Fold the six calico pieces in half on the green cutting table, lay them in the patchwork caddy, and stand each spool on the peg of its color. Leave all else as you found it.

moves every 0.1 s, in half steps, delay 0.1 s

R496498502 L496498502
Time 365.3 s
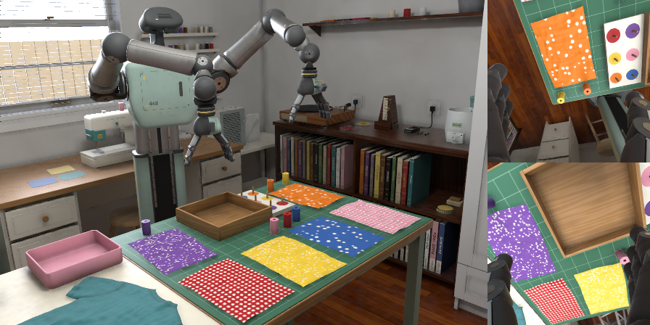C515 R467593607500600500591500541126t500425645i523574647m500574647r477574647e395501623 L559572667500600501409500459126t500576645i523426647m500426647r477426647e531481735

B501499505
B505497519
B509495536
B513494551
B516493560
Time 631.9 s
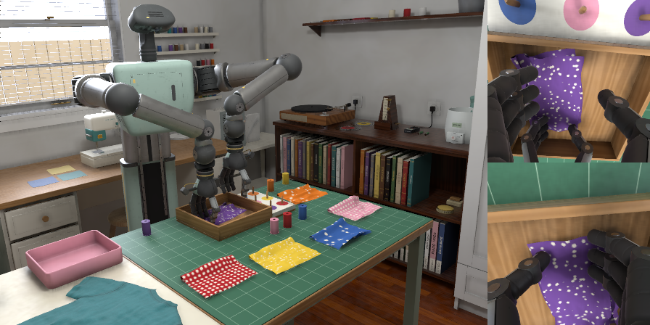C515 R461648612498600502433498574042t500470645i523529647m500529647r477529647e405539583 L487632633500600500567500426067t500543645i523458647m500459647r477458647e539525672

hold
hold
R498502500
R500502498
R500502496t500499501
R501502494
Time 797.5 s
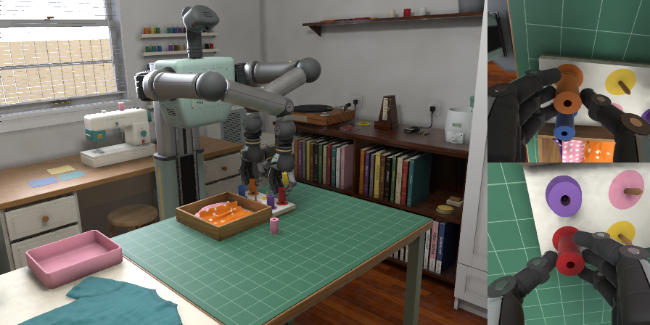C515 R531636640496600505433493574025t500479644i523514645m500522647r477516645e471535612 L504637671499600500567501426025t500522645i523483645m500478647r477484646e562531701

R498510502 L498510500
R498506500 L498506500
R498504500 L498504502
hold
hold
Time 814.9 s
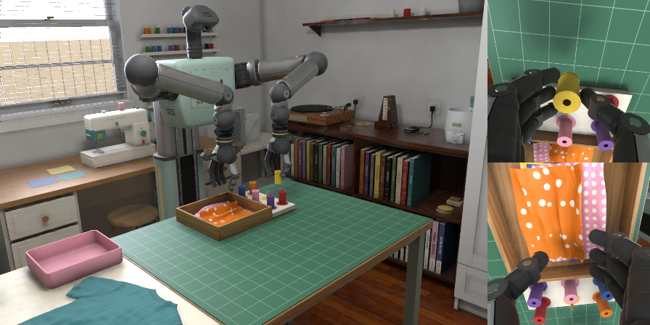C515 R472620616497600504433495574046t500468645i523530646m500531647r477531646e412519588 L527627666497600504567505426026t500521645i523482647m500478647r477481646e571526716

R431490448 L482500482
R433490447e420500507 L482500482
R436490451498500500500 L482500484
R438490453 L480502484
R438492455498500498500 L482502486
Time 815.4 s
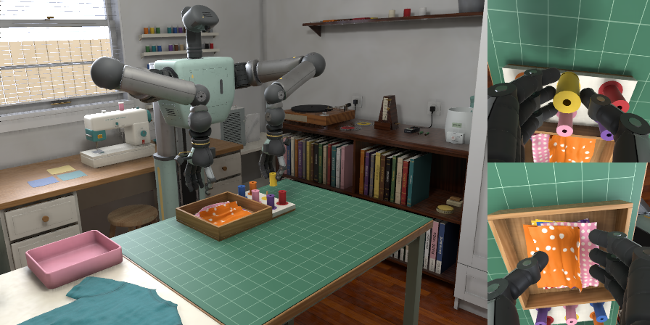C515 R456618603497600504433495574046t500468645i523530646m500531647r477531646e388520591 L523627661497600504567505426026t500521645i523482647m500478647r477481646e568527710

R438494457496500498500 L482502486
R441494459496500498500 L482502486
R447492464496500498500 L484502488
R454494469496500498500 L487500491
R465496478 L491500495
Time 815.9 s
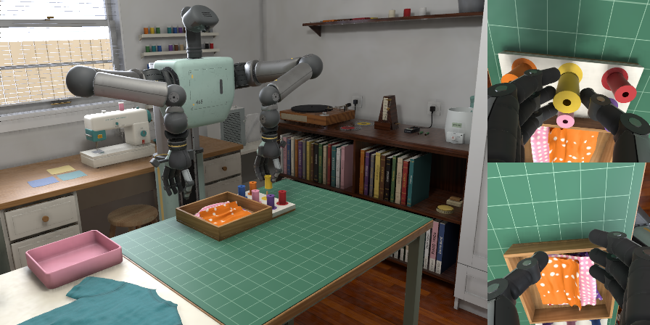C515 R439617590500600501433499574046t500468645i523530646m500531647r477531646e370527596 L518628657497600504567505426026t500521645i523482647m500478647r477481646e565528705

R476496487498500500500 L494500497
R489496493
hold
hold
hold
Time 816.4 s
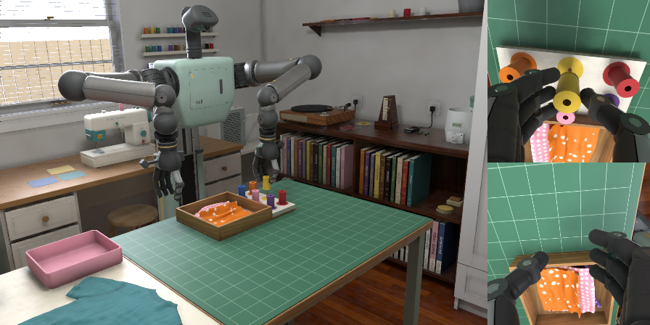C515 R436616588500600500433500574046t500468645i523530646m500531647r477531646e367528598 L517629656497600504567505426026t500521645i523482647m500478647r477481646e564528704

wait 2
L500498504
hold
R502498504 L502498504
hold
L500500504
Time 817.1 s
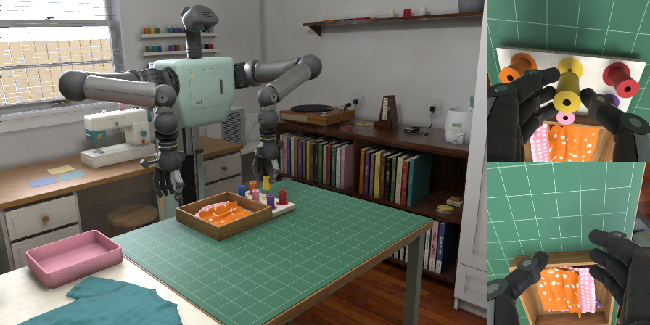C515 R437617588500600500433500574046t500468645i523530646m500531647r477531646e367528598 L517629656497600504567505426026t500521645i523482647m500478647r477481646e564528704

hold
L500500504500500502500
L500500504
L500502502498500502500
L500504502
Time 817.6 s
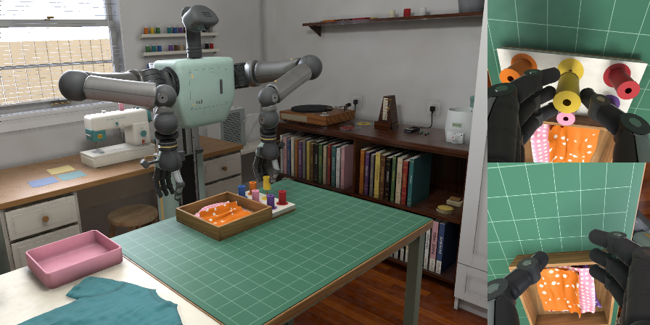C515 R437617588500600500433500574046t500468645i523530646m500531647r477531646e367528598 L517629656496600503567505426026t500521645i523482647m500478647r477481646e565529705

L500506504498500502500
L498506504
L498508504
L498508502
L500510502
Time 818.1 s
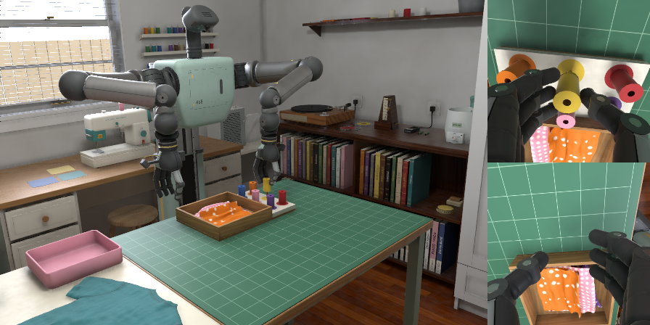C515 R437616588500600500433500574046t500468645i523530646m500531647r477531646e367528598 L517632656495600503567506426026t500521645i523482647m500478647r477481646e565530705

L500512502
L500514502
L500514504
L500514504
L500512502
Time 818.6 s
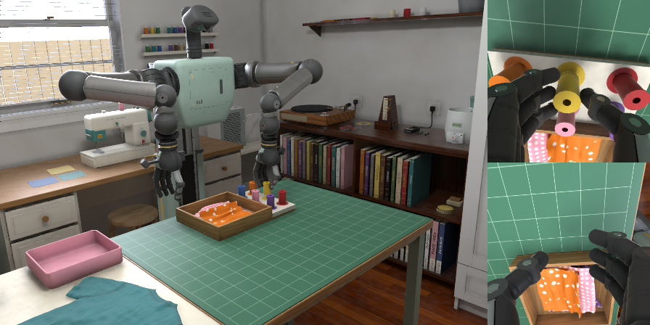C515 R437616588500600500433500574046t500468645i523530646m500531647r477531646e367528598 L517635656495600503567506426026t500521645i523482647m500478647r477481646e565533705

L500512502
L500512502
L500512502
L500508502
L500504504
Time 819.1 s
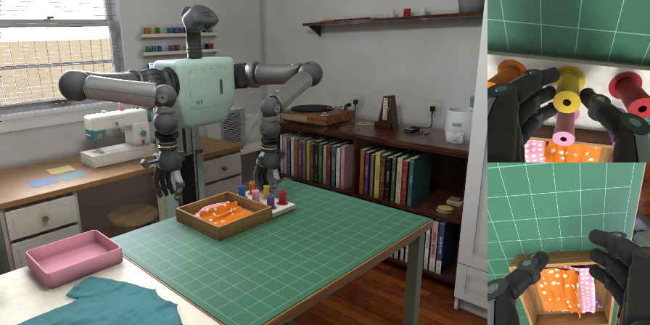C515 R437616588500600500433500574046t500468645i523530646m500531647r477531646e367528598 L517639656495600503567506426026t500521645i523482647m500478647r477481646e565535704

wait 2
Lm500504499
Lt500498500m500503499
Lt500499500m500501500
Lt500501500m500499500
Li500499500r500499500
Lt500501500i500498500m500499500r500498500
Lt500502500m500499500
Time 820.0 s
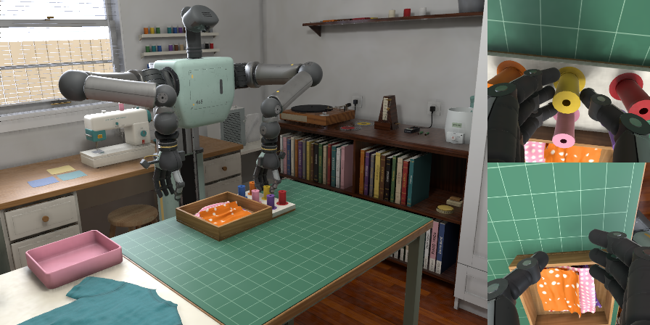C515 R437617588500600500433500574046t500468645i523530646m500531647r477531646e367528598 L517639656495600503567506426028t500522645i523481647m500476647r477480646e565535704

Lt500504500i500496500m500497500r500496500
Lt500507500i500492500m500494500r500493500
Lt500509499i500490500m500492499r500490500
Li500492500m500495499
Lt500505500
hold
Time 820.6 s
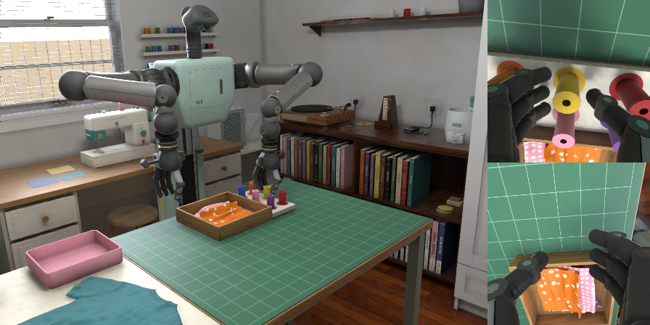C515 R437616588500600500433500574046t500468645i523530646m500531647r477531646e367528598 L517639656495600503567506426045t500532645i523470647m500469647r477469646e565535704

Lt500501500
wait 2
L498496502
L498492502500500498500
L500486502e493482493
L500480502502500498500e493482493
L500476502e496484496
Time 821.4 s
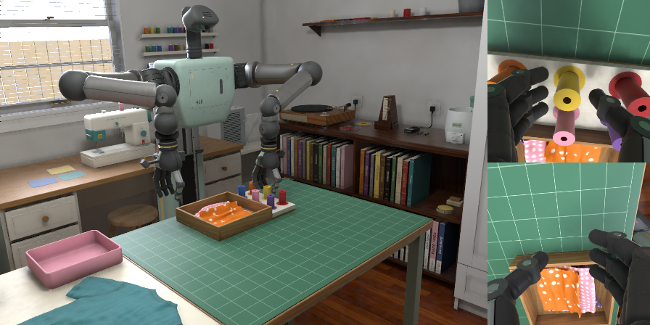C515 R437616588500600500433500574046t500468645i523530646m500531647r477531646e367528598 L517637656496600503567505426046t500532645i523469647m500469647r477469646e564532704

Re500496500 L500474504
L507468511
L516468518
L528468529
L536468534
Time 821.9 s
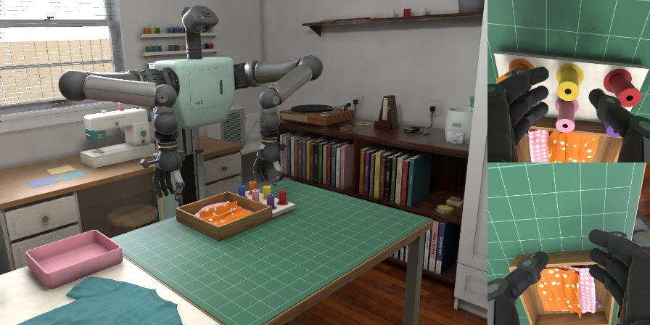C515 R437616588500600500433500574046t500468645i523530646m500531647r477531646e367528598 L521629660496600504567505426046t500532645i523469647m500469647r477469646e567527709

L539468538e517458542
L541470541500500498500e515450544
R498498502 L544470545e518466552
L550472548498500498500e524478566
L557472554498500498500
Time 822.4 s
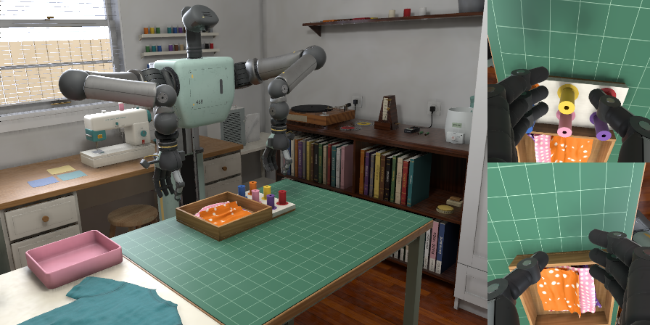C515 R436617588500600500433500574046t500468645i523530646m500531647r477531646e367528598 L531621669497600503567504426046t500532645i523469647m500469647r477469646e573518723

L557474558498500496500
L555476558498500496500
L550480550498500498500
L539486540498500498500
L528490529
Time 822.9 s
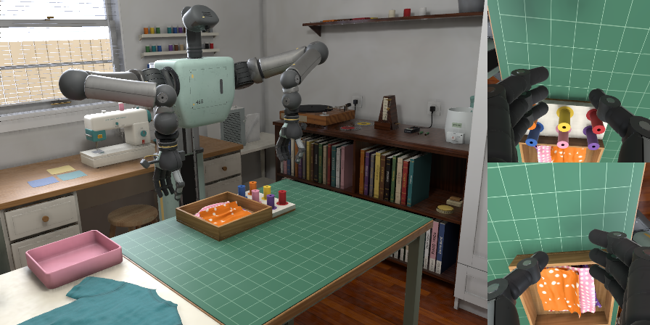C515 R437616588500600500433500574046t500468645i523530646m500531647r477531646e367528598 L545615683499600500567501426046t500532645i523469647m500469647r477469646e578516744

L514494514500500498500
hold
hold
hold
R510500513t500498500i500502500m500502500r500502500
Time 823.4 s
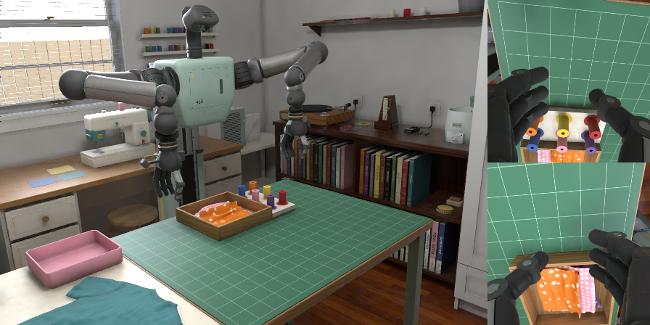C515 R437616588500600500433500574046t500468645i523530646m500531647r477531646e367528598 L548615685500600500567500426046t500532645i523469647m500469647r477469646e578516747

R523502525t500495500i500506500m500505500r500505500
R539504538t500495500m500505500
R550508544
R559512553500500498500e566476476
R561516559
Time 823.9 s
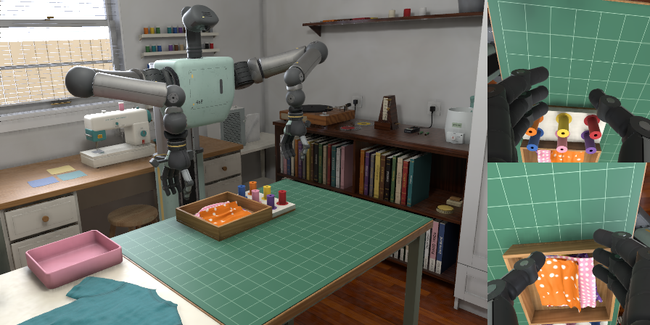C515 R448619598500600500433500574055t500463645i523536646m500536647r477536646e379524593 L548615685500600500567500426046t500532645i523469647m500469647r477469646e578516747

R559516557t500499500
R557518556
R554518550
R548520545
R545522543e576500493
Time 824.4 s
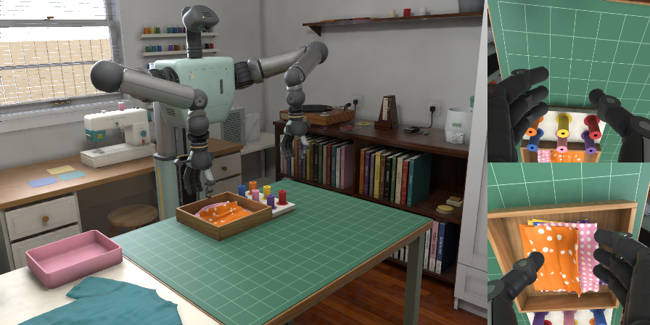C515 R463624612500600500433500574056t500462645i523536646m500536647r477536646e400522588 L548615685500600500567500426046t500532645i523469647m500469647r477469646e578516747

R543524543
R541526539
R539528538
R534528534 L498498502
R528530531
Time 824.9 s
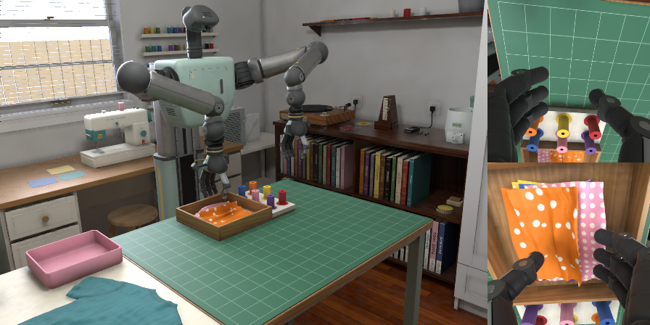C515 R473631621500600500433500574056t500462645i523536646m500536647r477536646e419525588 L548615685500600500567500426046t500532645i523469647m500469647r477469646e578516747

R518530520
R511528511
R503526506
R498528502
R498524500e508514501
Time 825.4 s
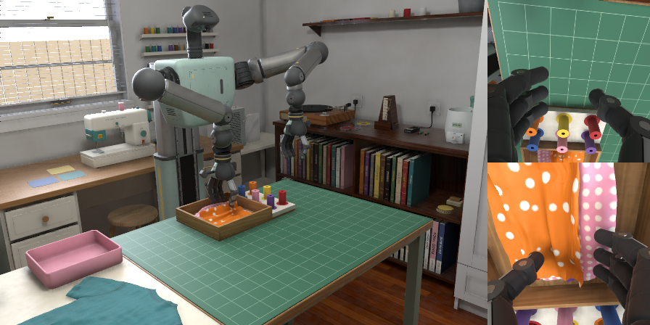C515 R477639625500600500433500574056t500462645i523536646m500536647r477536646e425530588 L548615685500600500567500426046t500532645i523469647m500469647r477469646e578516747

R498520500e508508501
R498516500
R498516502
R498512502
R498508502
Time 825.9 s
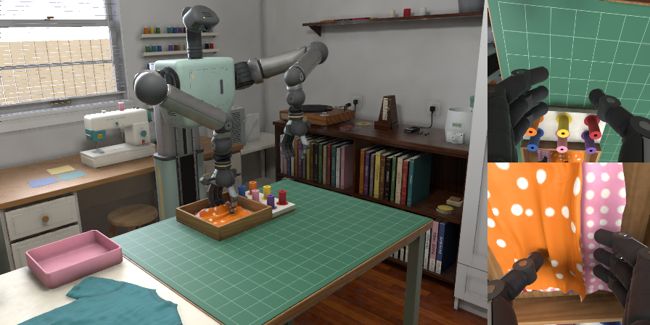C515 R477645625500600500433500574056t500462645i523536646m500536647r477536646e427533588 L548615685500600500567500426046t500532645i523469647m500469647r477469646e578516747

R498504502
hold
R500500500
hold
hold
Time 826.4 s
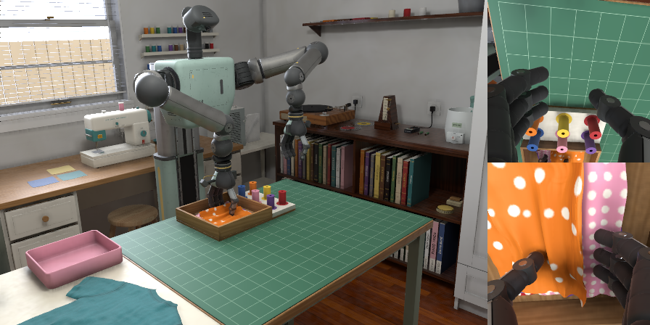C515 R477646625500600500433500574056t500462645i523536646m500536647r477536646e427534588 L548615685500600500567500426046t500532645i523469647m500469647r477469646e578516747

hold
hold
hold
R496500500
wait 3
R500500502
R500502500
R498504500
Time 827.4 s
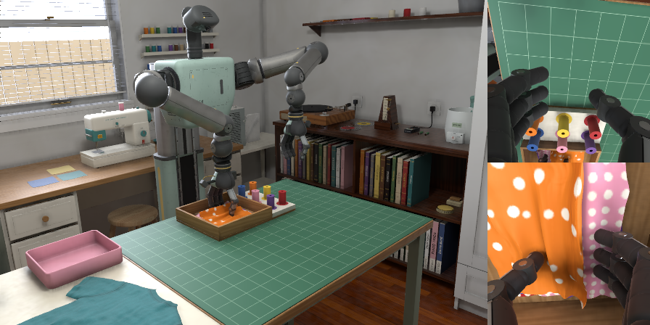C515 R477646625500600500433500574056t500462645i523536646m500536647r477536646e427534588 L548615685500600500567500426046t500532645i523469647m500469647r477469646e578516747

R498504500
R498502502
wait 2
Rt500499500
hold
R498500500
R498502500
hold
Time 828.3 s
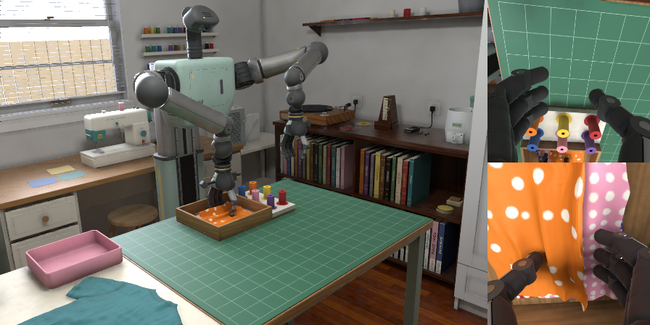C515 R477647625500600500433500574056t500462645i523536646m500536647r477536646e427534588 L548615685500600500567500426046t500532645i523469647m500469647r477469646e578516747

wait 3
R500500500t500496500i500504500m500504500r500504500
R504500498t500492499i500507500m500507500r500507500
R504500496t500491499i500508500
R504500496t500492500i500505501
Rt500494500i500502500
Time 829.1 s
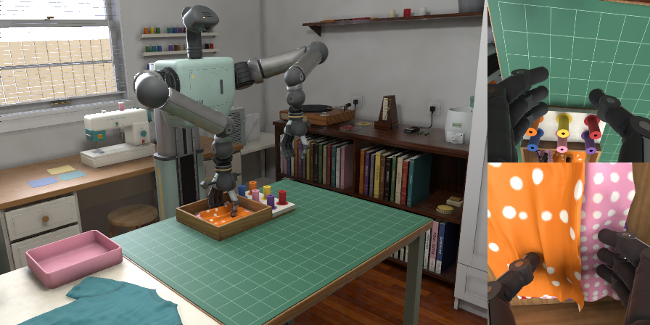C515 R478647624500600500433500574070t500455644i523543646m500542647r477542646e427535588 L548615685500600500567500426046t500532645i523469647m500469647r477469646e578516747

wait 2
Rt500499500
Rt500500501
Rt500498500i500503500m500503500r500504500
R500498498t500495500i500506500m500507500r500507500
R504498496t500494500m500506500
R504500496
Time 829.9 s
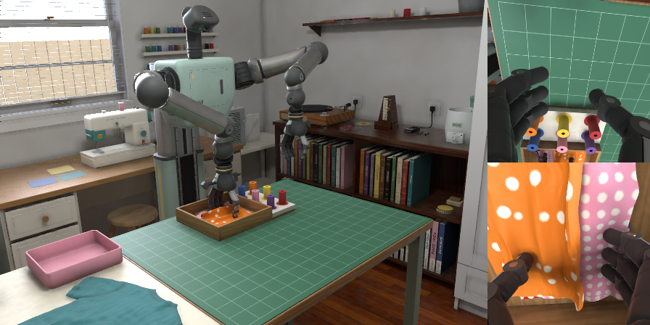C515 R479647623500600500433500574082t500448645i523548646m500548647r477548646e427534588 L548615685500600500567500426046t500532645i523469647m500469647r477469646e578516747

R504500496t500500501
Rt500502500
Rt500503500
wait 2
R498498502t500501500
R498494502
R498490502
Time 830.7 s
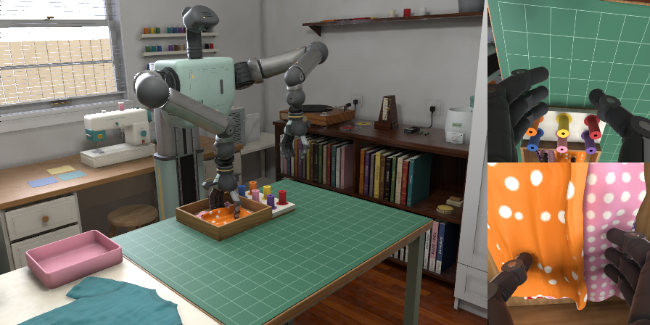C515 R479647622500600500433500574081t500449645i523549646m500549647r477549646e427534588 L548615685500600500567500426046t500532645i523469647m500469647r477469646e578516747

R498488500
R500482500
R500476500t500499500
R498470500
R496466500
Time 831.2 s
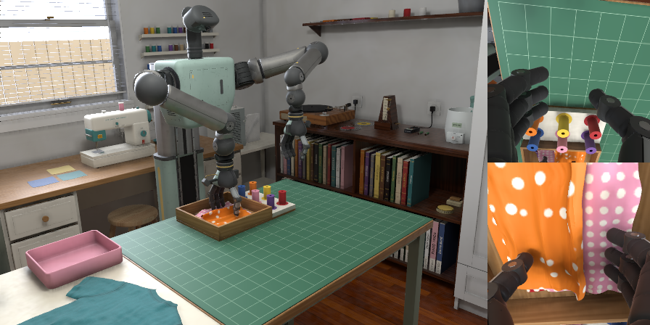C515 R479643622500600500433500574081t500450645i523549646m500549647r477549646e426531588 L548615685500600500567500426046t500532645i523469647m500469647r477469646e578516747

R494460499
R491456495
R489454493e480466500
R485454490
R469452477
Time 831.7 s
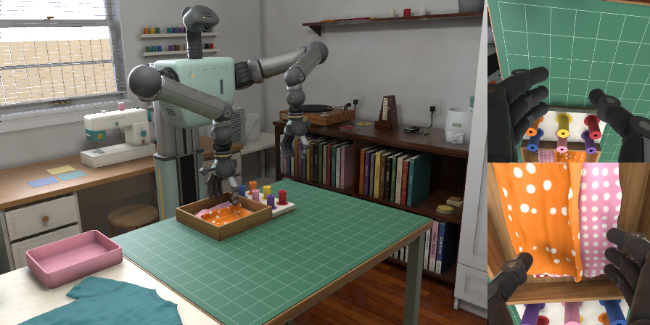C515 R477630621500600500433500574082t500449645i523549646m500549647r477549646e420523588 L548615685500600500567500426046t500532645i523469647m500469647r477469646e578516747

R456452465
R443458458
R436462453
R438470453
R442478454e423498511
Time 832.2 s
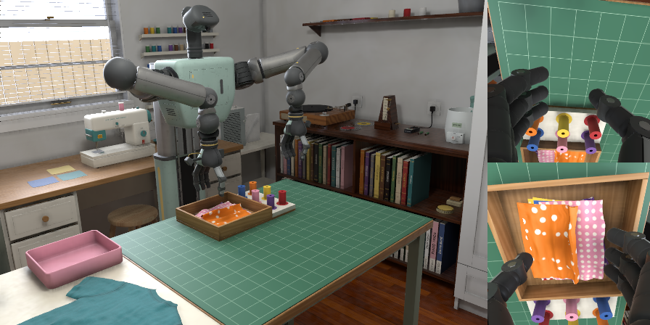C515 R464620610501600500433500574082t500449645i523549646m500549647r477549646e397520589 L548615685500600500567500426046t500532645i523469647m500469647r477469646e578516747

R442482454e429500514
R442484453
R438486449
R438488449
R442490453
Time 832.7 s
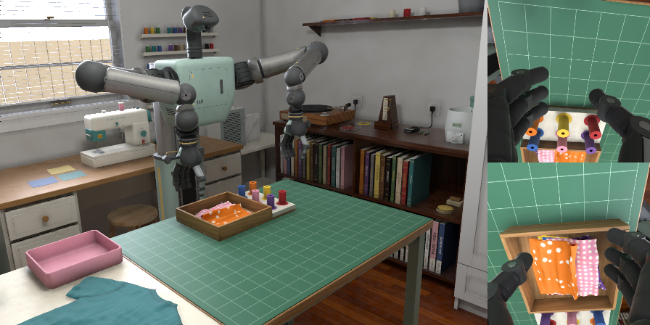C515 R448616597501600501433500574082t500449645i523549646m500549647r477549646e376524594 L548615685500600500567500426046t500532645i523469647m500469647r477469646e578516747

R449494460
R462496468
R473498479
R487498489
hold
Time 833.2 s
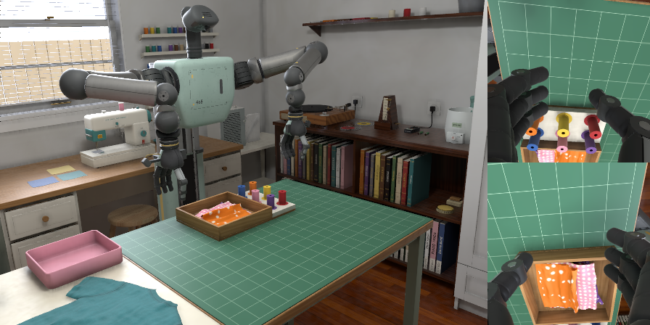C515 R437615587501600501433500574082t500449645i523549646m500549647r477549646e367528598 L548614685500600500567500426046t500532645i523469647m500469647r477469646e578516747

hold
hold
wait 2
R500498504
hold
hold
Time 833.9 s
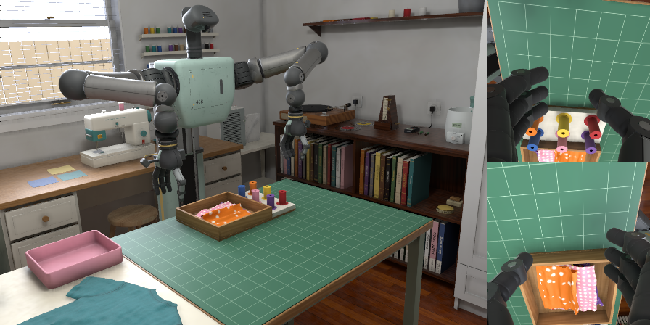C515 R437615587500600500433500574082t500449645i523549646m500549647r477549646e367528598 L548615685500600500567500426046t500532645i523469647m500469647r477469646e578516747

hold
hold
hold
hold
hold
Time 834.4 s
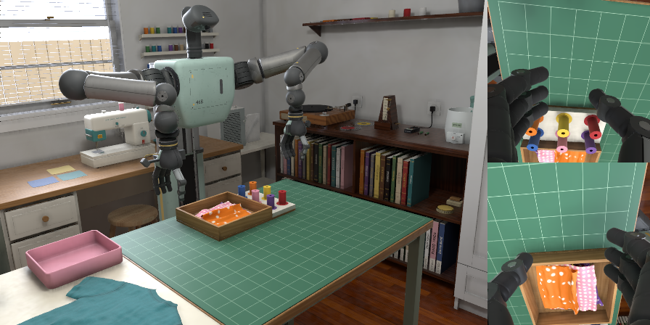C515 R437615587500600500433500574082t500449645i523549646m500549647r477549646e367528598 L548614685500600500567500426046t500532645i523469647m500469647r477469646e578516747

hold
hold
hold
hold
hold
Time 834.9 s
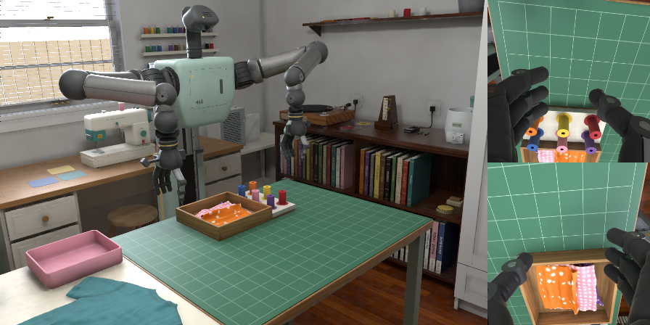C515 R437615587500600500433500574082t500449645i523549646m500549647r477549646e367528598 L548615685500600500567500426046t500532645i523469647m500469647r477469646e578516747

done
